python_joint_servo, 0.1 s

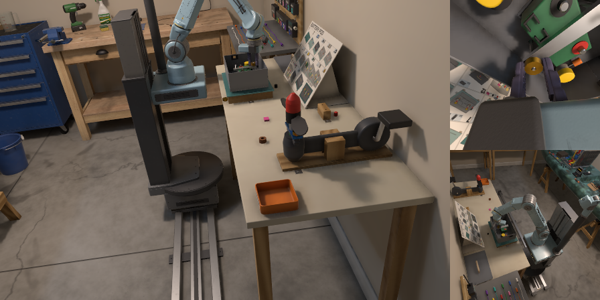R joints 11 25 -23 116 2 48 64, 441 -207 952, 0 1 -100, -87 49 0, 24. Torso joints 499. Base. Camera 226 -1924 1539, 1 85 -52, 99 -7 -11
arm.servo_j([0.186, 0.436, -0.400, 2.033, 0.042, 0.845, 1.115])
arm.gripper.move(0.024)
torso.move(0.499)
base.move(0.000, 0.000, 0.000)

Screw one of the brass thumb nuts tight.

arm.servo_j([0.108, 0.453, -0.519, 2.035, 0.110, 0.867, 1.529])
arm.gripper.move(0.000)
